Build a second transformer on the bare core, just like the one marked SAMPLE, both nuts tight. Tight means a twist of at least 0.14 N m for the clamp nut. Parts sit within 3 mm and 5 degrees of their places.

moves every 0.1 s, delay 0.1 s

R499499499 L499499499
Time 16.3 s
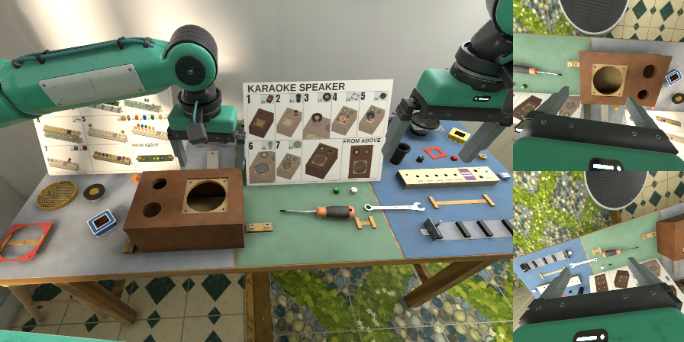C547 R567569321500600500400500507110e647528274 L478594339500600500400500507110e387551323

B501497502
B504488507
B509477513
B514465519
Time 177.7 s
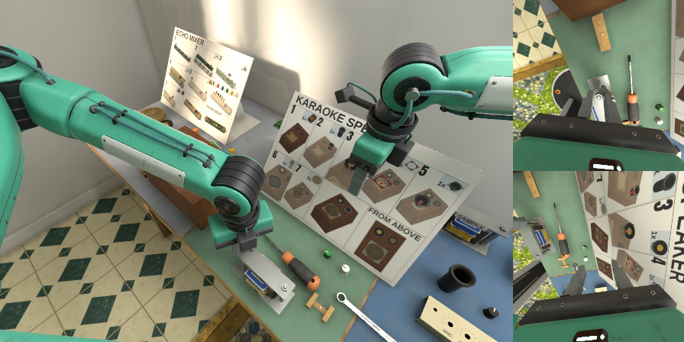C547 R552595328500600500569500573049e637529291 L494629309500600500590500544021e408547333

L499499499500443500500
L499500499500443500500e500505500
L500500499500443500500
L500499499500444500500e500504500
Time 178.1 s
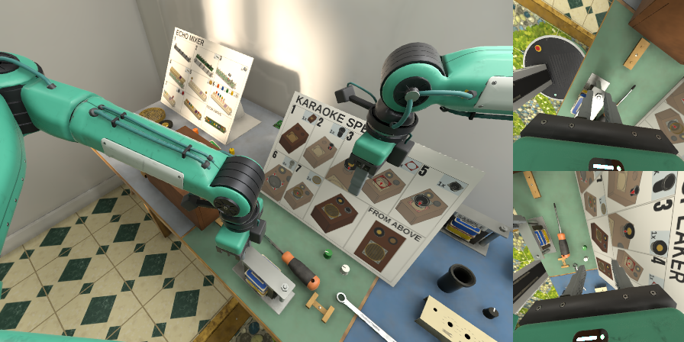C547 R552595328500600500569500573049e637529291 L494629309500600500528500596021e408549333

L500499499500444500500
L500499499500443500500
L499500499499443500500e496504500
L499500500500443500500
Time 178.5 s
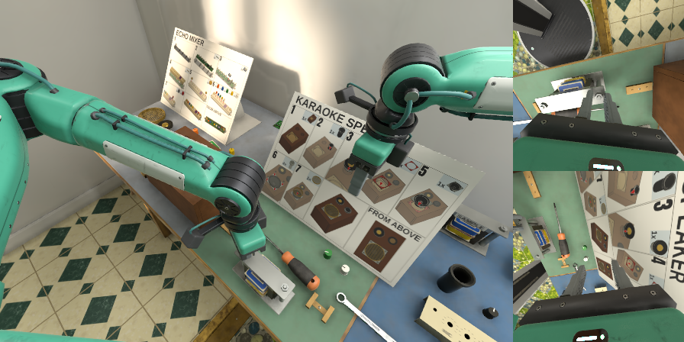C547 R552595328500600500569500573049e636529291 L494629309500600500448500586021e407551333

L499499500500443500500
L500499499500443500500
L500499499500444500500e497505500
L499500499500444500500
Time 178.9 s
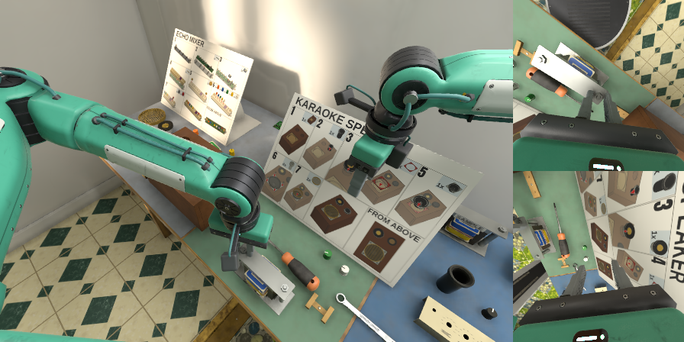C547 R552596328500600500569500573049e637529291 L494630309500600500402500519021e406555333

L499499499500446500500
L499499499500458500500e499505499
L500500499500474500479
L500500499500493500500
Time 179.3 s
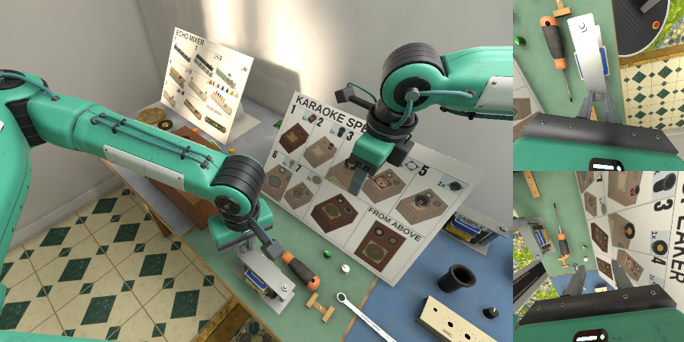C547 R552594328500600500569500573049e637528291 L493628309500600500412500453021e406555333

L500499499500510499500
L500499499500530499500e499495500
L500499499501545500500
L500499499501552500500
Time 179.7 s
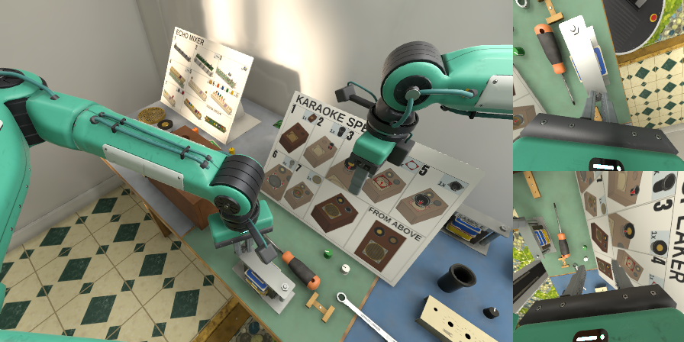C547 R552595328500600500569500573049e637530291 L494630309500600499403500476012e406556332

L500499499500554500500
L500499499500554500500e502493500
L499499499500554500500
L499499499500554500500
